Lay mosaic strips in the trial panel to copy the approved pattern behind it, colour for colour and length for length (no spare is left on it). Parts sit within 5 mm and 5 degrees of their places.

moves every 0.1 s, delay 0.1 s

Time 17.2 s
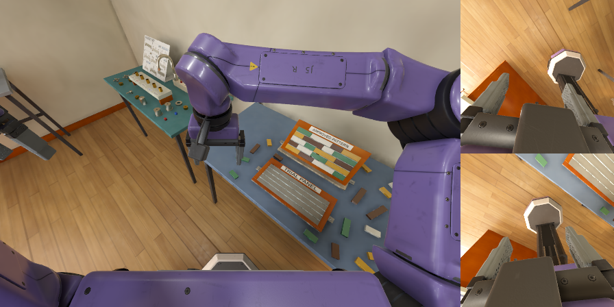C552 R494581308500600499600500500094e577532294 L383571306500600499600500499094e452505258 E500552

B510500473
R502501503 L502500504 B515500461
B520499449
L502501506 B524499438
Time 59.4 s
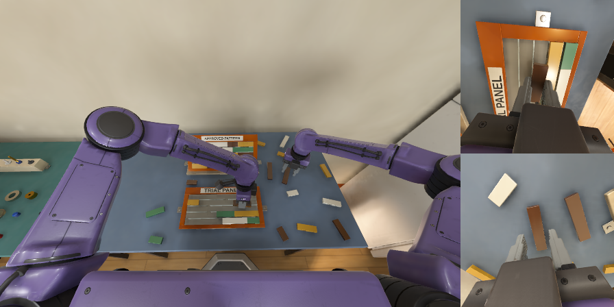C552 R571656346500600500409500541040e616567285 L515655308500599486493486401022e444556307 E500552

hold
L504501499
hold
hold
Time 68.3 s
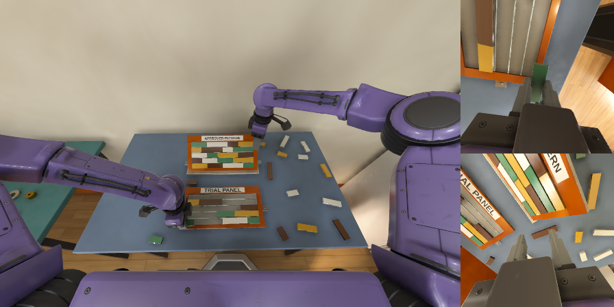C552 R532622361500600497537502593040e584544300 L460652288500599487506487401022e396544287 E500552

R520491517502504500500 L513501493e510501509
R510495509
hold
hold
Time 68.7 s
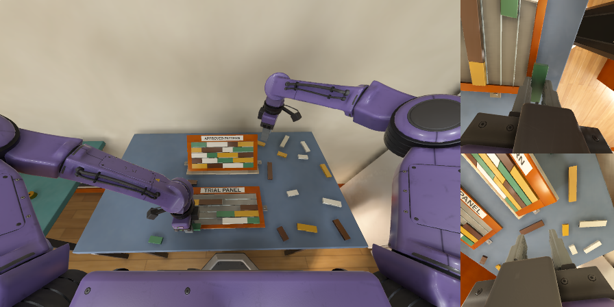C552 R540618368500600500542500591040e585545300 L465653285500599486501486401022e400544291 E500552

hold
hold
B501500500
B509500500
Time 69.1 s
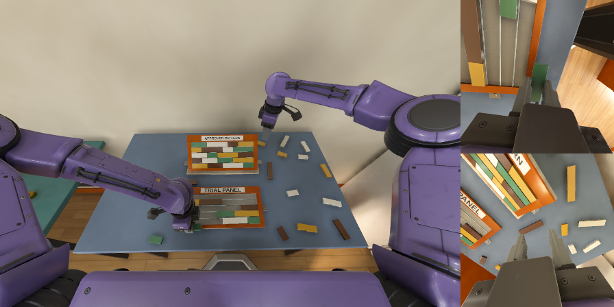C552 R541617368500600500542500591040e586545300 L465653285500599486501486401022e400544291 E500552

B524500500
L500500502 B540500500
B551500500
B556500500
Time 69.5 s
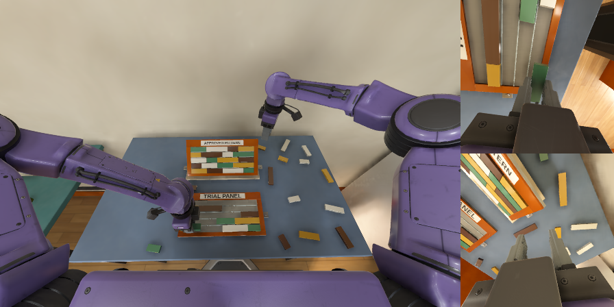C551 R540617369500600501542499591040e586545299 L465652286500599486501486401022e401545290 E500552

L500500503499500500500 B554500500
B545500500
B529500500
B513500500
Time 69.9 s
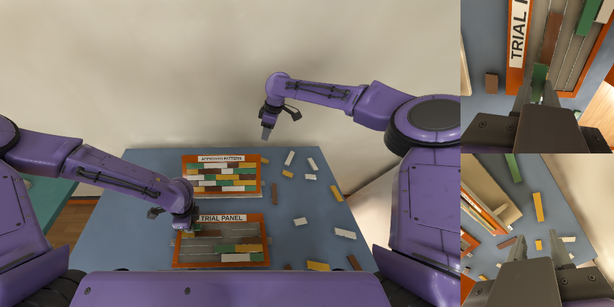C552 R540618368500600500542500591040e585545296 L465653285500599485501485401022e400544288 E500552

L500499495
R500497495
hold
hold
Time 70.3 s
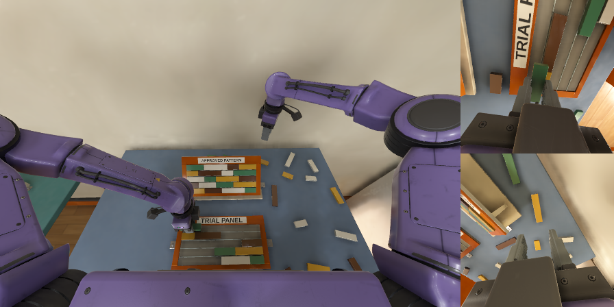C552 R540617369500600500542500591040e585545301 L465652286500599486501486401022e400545292 E500552

hold
L500500501
hold
hold
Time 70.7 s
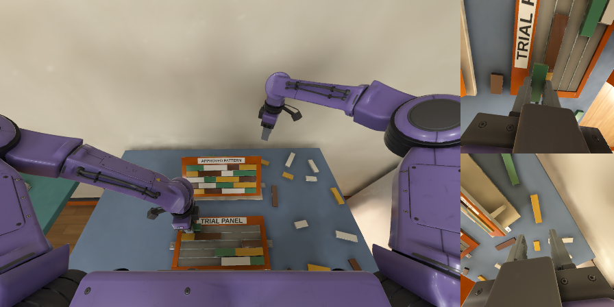C552 R540618368500600500542500591040e586545299 L465653285500599485501485401022e400544291 E500552

hold
hold
R500502501
R500512500
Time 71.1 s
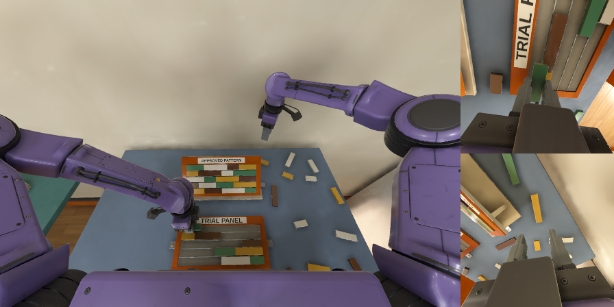C552 R540618368500600500542500591040e586545300 L465652285500599485501485401022e400544291 E500552

R500524499
R500541499
R500553500
R500560501e497528511
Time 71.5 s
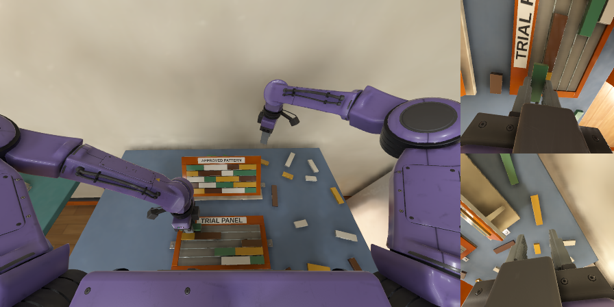C552 R540625368500600500542500591040e585547301 L465652286500599485501485401022e400544291 E500552

R500562501e496531511
R500560500e496532510
R500557500
R499548499
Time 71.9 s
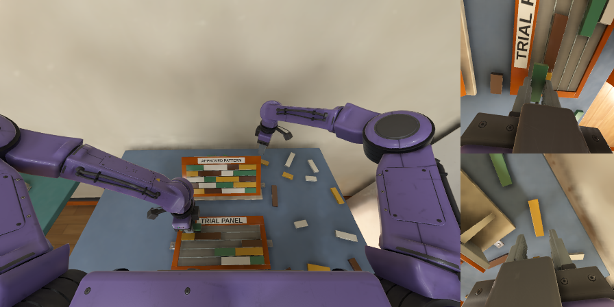C552 R540644369500600500542500591040e584556304 L465652285500599485501485401022e400544291 E500552

R500537500
R500523500
hold
hold
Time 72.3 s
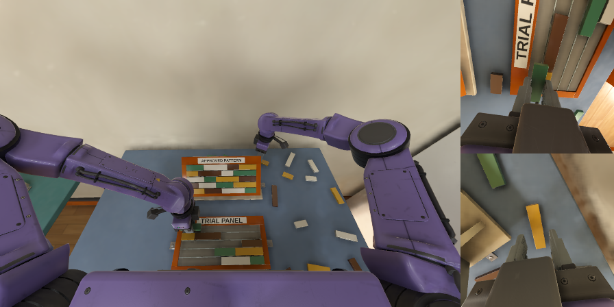C552 R540655368500600500542500591040e582563306 L465652285500599485501485401022e400544291 E500552

hold
hold
R499506500 L501506501
R499512500 L501513501
R499517500 L501518501
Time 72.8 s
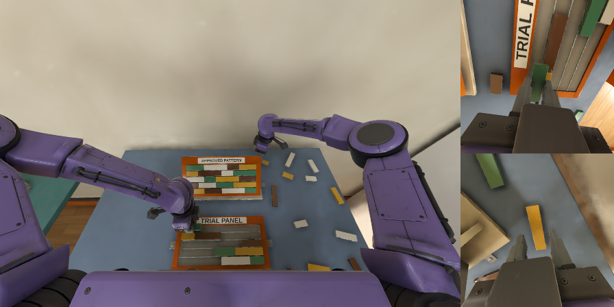C552 R540656369500600500542500591040e582563306 L465653286500599485501485401022e401545291 E500552

R500518500 L501519501
R500516500 L500517501
R500513500 L499515500
R500509500 L499511500
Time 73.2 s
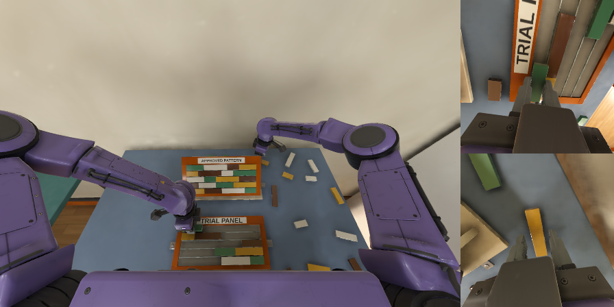C552 R540661369500600500542500591040e580566307 L465658286500599485501485401022e403548294 E500552

R500506500 L499507501
R500503500 L498503502
L498502501
L498501501
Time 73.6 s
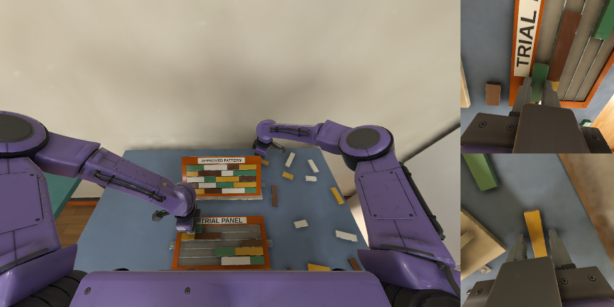C552 R540664369500600500542500591040e580568307 L465661286500599485501485401022e404549296 E500552

hold
L499500501
hold
hold
R500500500500500500473 L499500501500500500518
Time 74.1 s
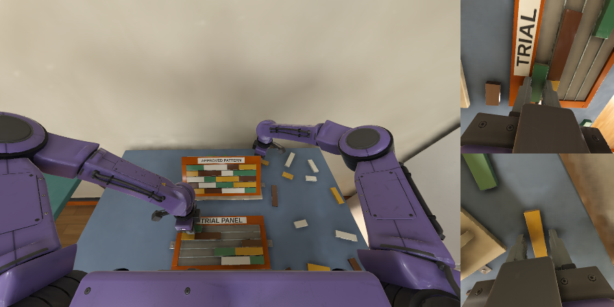C552 R540664369500600500542500591040e580568307 L465661286500599485501485401022e403550295 E500552

hold
hold
hold
R500496501 L500497501
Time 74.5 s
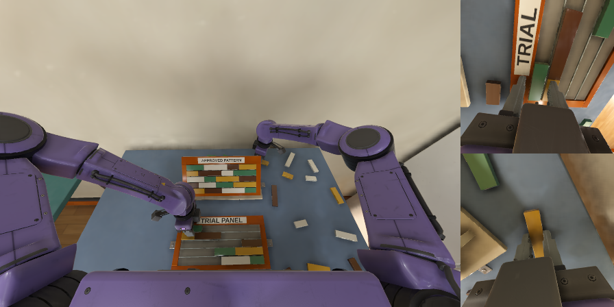C552 R540664369500600500542500591022e580568307 L464661286500599485501485401039e403549295 E500552

R500489500 L500490501e496496495
R502479498500499500500 L501480503500501500500e493490491
R507470492 L504469507e492483487
R515463480499497500500 L508460517501503500500e495479486
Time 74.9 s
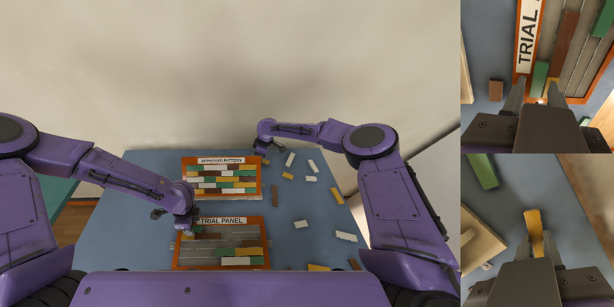C552 R540661368500600500542500591022e581566306 L465658287500599485501485401040e402548294 E500552

R526460466498496500500e542467479 L514454530502504500500e499479488
R533462453497494500500e551466471 L519452543503506500500
R536467442497493500500e556469464 L523453553503506499500
R533473434497492500500 L524456559503507499500
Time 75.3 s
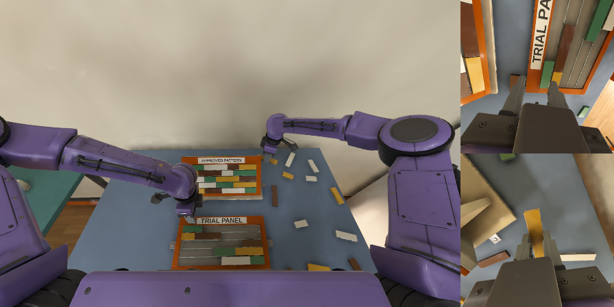C552 R548649359500600499538501593022e591556301 L469644296500599487496487401040e401542290 E500552

R526479428496492500500 L524459562502507499500
R515485424496492500500e542483460 L524462564503507499500
R502491422496492500500e533488465 L524464566503508499500
R488496423496492500500e522491475 L525467567503508499500
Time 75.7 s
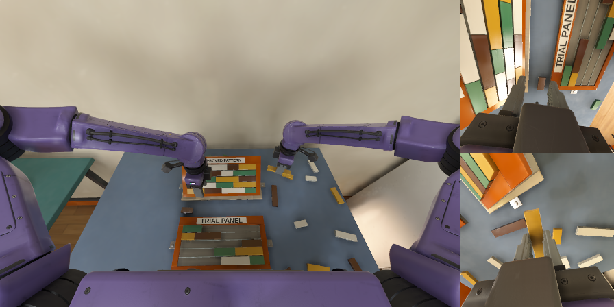C552 R555642337500600497530503595022e607548289 L476632315500599490489490401040e406539292 E500552

R475501425496492500500 L525470568503508499500
R464505429496492500500 L526475569504508499500e534509520
R455507434496492501500 L526480571504508499500e539514522
R449509439497492501500 L528489572504508499500e544521523
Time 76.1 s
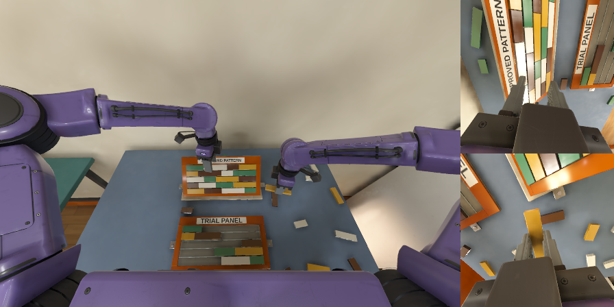C552 R548643315500600494522506597022e611545283 L484622336500600493480493402040e415539297 E500552

R444511443497492501500 L530499571504508499500e550527524
R442512446497492501500 L532514567504507499500e554536523
R439513448496492501500 L532530560504507500500
R437514449496492502500 L530546550504506500500
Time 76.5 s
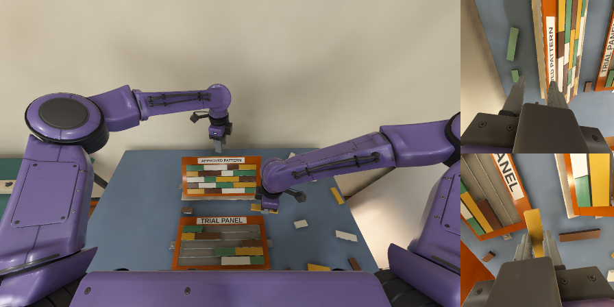C552 R531646298501600491514509599022e601542291 L493622357500600495472495404040e430547304 E500552

R436515450496492502500e430508532 L527558539504506500500
R437516452497492502500e429513528 L523565528504505500500
R440517454497492502500e429516522 L518568518503504500500
R448517460498493502500e437518516 L512563511503503500500
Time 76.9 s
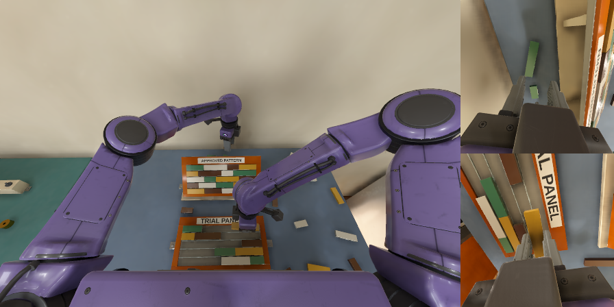C552 R513650283501599488505512599022e580543300 L502639369500600497466498406040e447562308 E500552

R459518468498495502500 L507553506
R472515478 L503538503
R484510487499498501500 L502523501
hold
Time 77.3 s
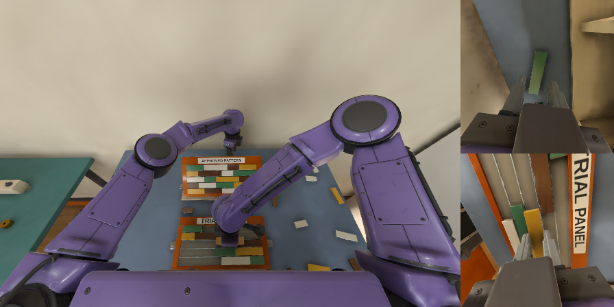C552 R501656274501599486500514599022e563548305 L504654371500600499464499407040e455575308 E500552

hold
hold
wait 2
R499505500
R499511500
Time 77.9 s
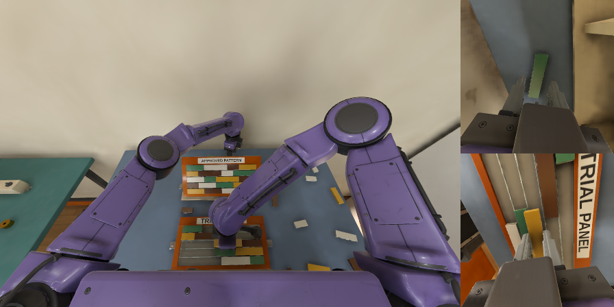C552 R499656273500599486499514599022e560550305 L504656372500600500464500407040e456576308 E500552

R499515500
R500515501
R501511502
R501507502
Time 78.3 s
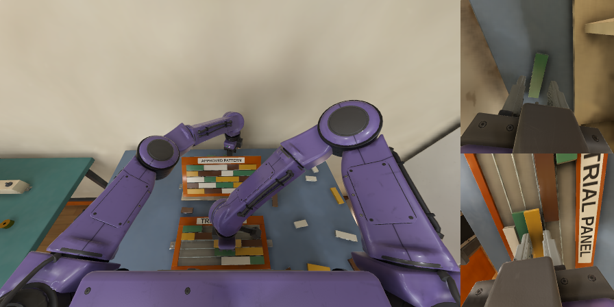C552 R499660273500599485499515599022e558552306 L504656372500600500464500407040e456576308 E500552

R502503502
R503502501
hold
hold
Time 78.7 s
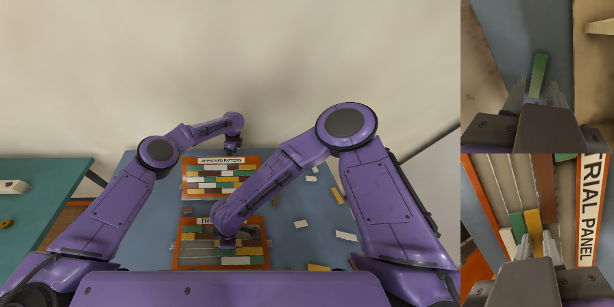C552 R499662273500599485499515599022e558553306 L504656372500600500464500407040e456576308 E500552

R501500501
hold
hold
R501500501500500500518 L500500500
hold
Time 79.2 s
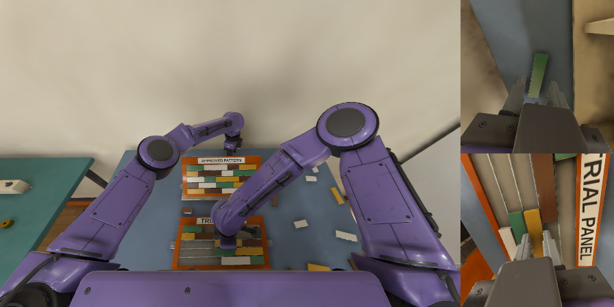C552 R500662274500599485499515599022e559553306 L504656372500600500464500407040e456576308 E500552

hold
R500500500
R500496500
R499489499
R504483503e513490497
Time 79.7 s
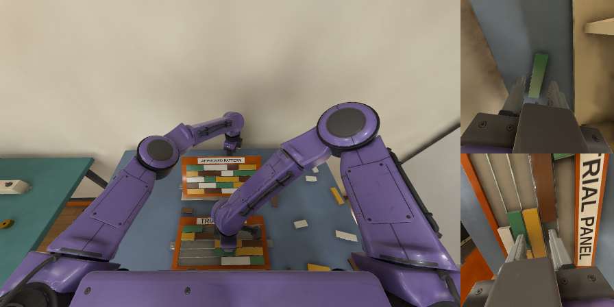C552 R500662274500599485499515599040e559553306 L504656372500600500464500407040e456576308 E500552

R513479509501501500500e524487496
R527479518e538485493
R541482528502502500500e553485490
R551486534e562487486
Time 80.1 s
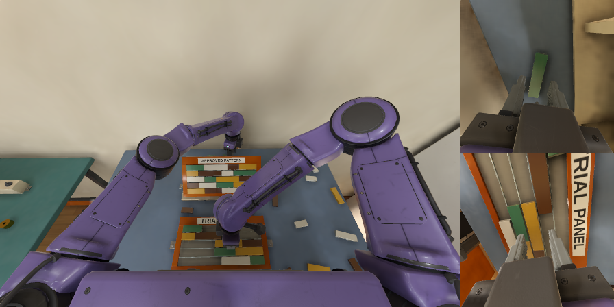C552 R503656276500599486499514599040e565549305 L504656372500600500464500407040e456576308 E500552

R557490538502502499500e567491482
R559493540502502499500e567496478
R560496540503502499500
R561498540503502499500
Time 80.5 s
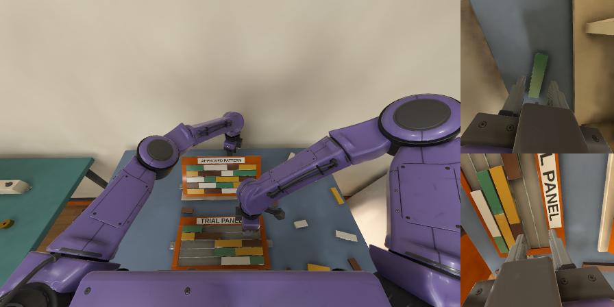C552 R519652287500599488501512599040e585545300 L504656372500600500464500407040e456576308 E500552

R561499541503502499500e557504468
R561500541503502499500e553507466
R561500541503502499500e548511466
R561501541503502499500
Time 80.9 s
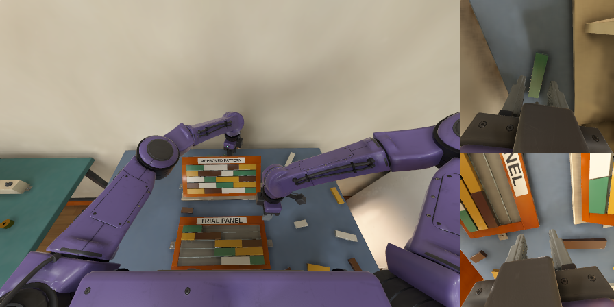C552 R537651300499600491504509600040e603546291 L504656372500600500464500407040e456576308 E500552

R561502542503502499500
R561503541503502499500
R562503542503502499500e527515473
R562504542503502499500e523515476
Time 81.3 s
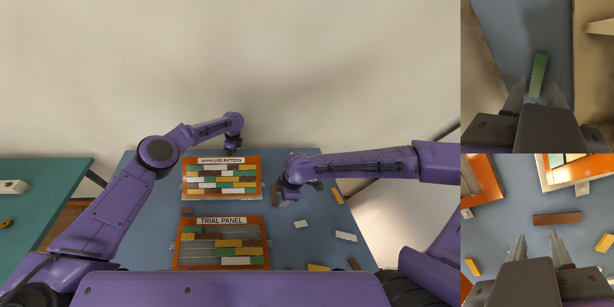C552 R556652312499600494506506600040e616550280 L504656372500600500464500407040e456576308 E500552

R562504542503502499500e519516480
R562504541502502499500e515515484
R561504541502502499500
R560505540503502499500
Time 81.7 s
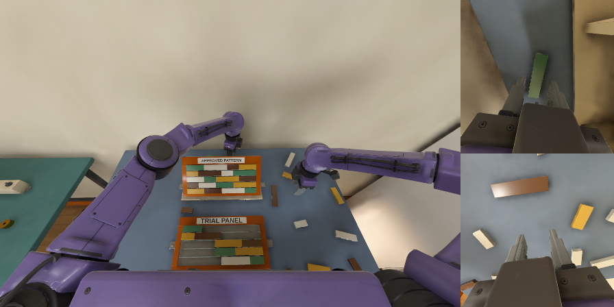C552 R574653325499600496508504600040e623554273 L504656372500600500464500407040e455576308 E500552

R557505539503502499500
R550506534503502499500
R540506528
R527506519
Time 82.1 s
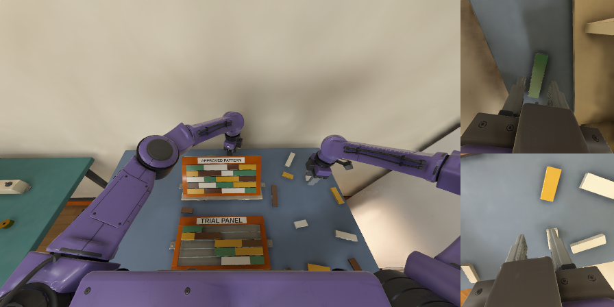C552 R592654337500600499510501600040e624558272 L504656372500600500464500407040e455576308 E500552

R515504511501501500500
hold
hold
hold
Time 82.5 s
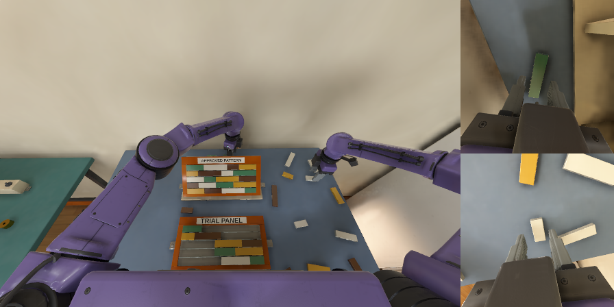C552 R599656341500600500511500599040e624559273 L504656372500600500464500407040e456576308 E500552

hold
R500506500 L498506500
R500512501 L497512500
R500517501 L496517500
R500518501 L498518500
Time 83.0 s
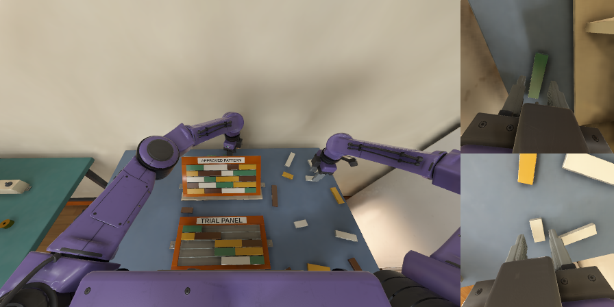C552 R599657342500600500511500599040e624559274 L504657372500600500464500407040e456577308 E500552

R500515500e499507504 L499516501
R500512500 L500513500
R500508500 L500509500
R500506500
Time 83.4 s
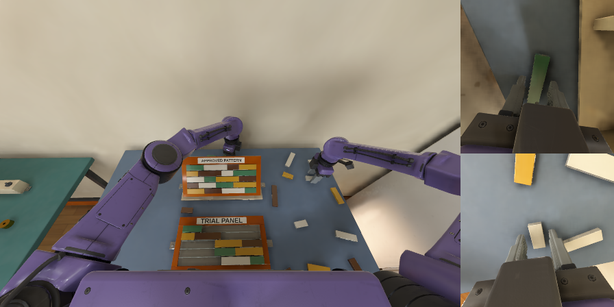C552 R599662342500600500511500599040e623561275 L503662372500600500464500407040e457581307 E500552

L500503500
hold
hold
R500500499
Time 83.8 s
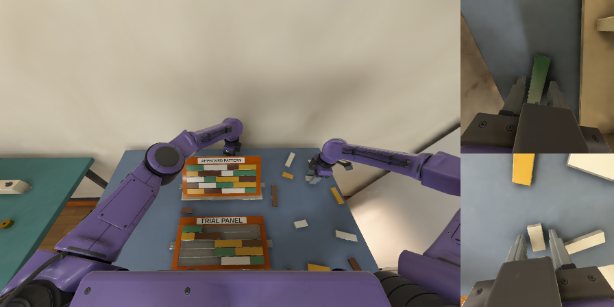C552 R599664342500600500511500599040e623562276 L503664372500600500464500407040e458582307 E500552

hold
hold
R500500500500500500473 L500500500500500500474
hold
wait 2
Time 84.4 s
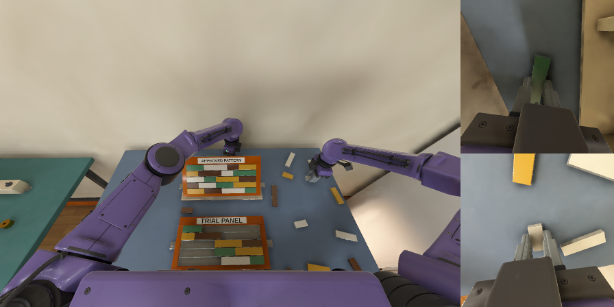C552 R599664342500600500511500599022e623562276 L503664372500600500464500407022e458582307 E500552

R500499500 L500499500
R500493500 L500493499
R498485499 L498485500
R492478494500499500500 L492475500500498500500
R482474488 L482470500500496500500
